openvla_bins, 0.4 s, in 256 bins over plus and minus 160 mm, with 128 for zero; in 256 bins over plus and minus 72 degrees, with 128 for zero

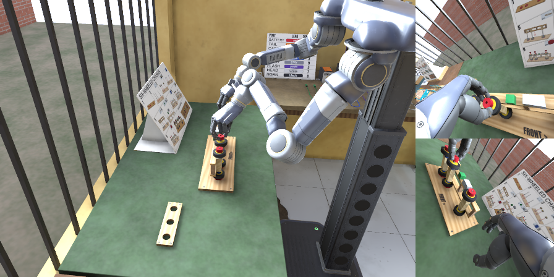R 104 -138 1444, -2 85 53, -87 25 -42, 60, tips 15 9 124, 24 84 125, 6 84 126, -10 41 66, -21 39 59. L 50 -12 1178, -4 85 52, 88 -22 42, 19, tips 15 -28 124, 23 -62 126, 6 -62 125, -10 -43 56, -22 -42 51. Base. Camera 776, 1 -85 -53

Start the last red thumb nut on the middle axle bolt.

128 128 128 128 128 128 161 128 128 128 128 128 128 128 128 128 128 128 128 128 128 128 128 132 130 128 128 128 10 128 128 128 128 128 128 128 128 128 128 128 128 128 128 128 128 128 128
